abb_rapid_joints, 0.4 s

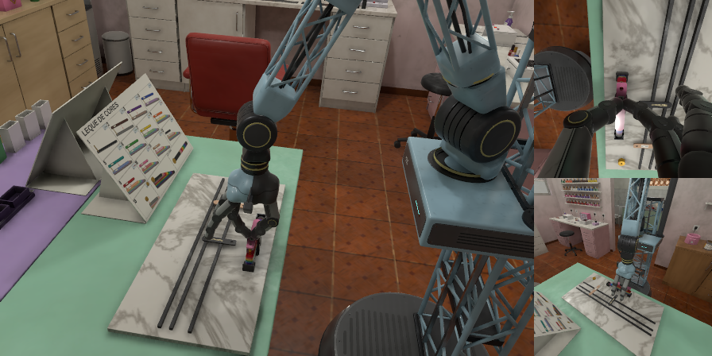R joints -29 28 -10 126 11 26 11, 542 183 107, 1 1 -100, 100 0 1, 0, tips 0 -11 176, 30 95 176, 0 7 178, -30 94 176. Torso joints 517. Camera 421 944 778, 10 -82 -56, -99 -15 5
MoveAbsJ [-29.0,28.0,-9.6,126.1,10.6,26.0,10.9], vmax, fine, tool0;
g_MoveTo 0.0;
Set_thumb [0.0,-11.1,175.6];
Set_index [30.3,94.8,176.0];
Set_middle [0.0,7.3,178.5];
Set_ring [-30.3,94.0,176.4];
Set_torso [516.5];

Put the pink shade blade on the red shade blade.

MoveAbsJ [-28.7,28.9,-9.2,126.1,11.0,25.1,10.7], vmax, fine, tool0;
Set_thumb [0.0,7.7,165.9];
Set_index [30.3,94.6,176.1];
Set_middle [0.0,-22.7,160.9];
Set_ring [-30.3,94.0,176.3];
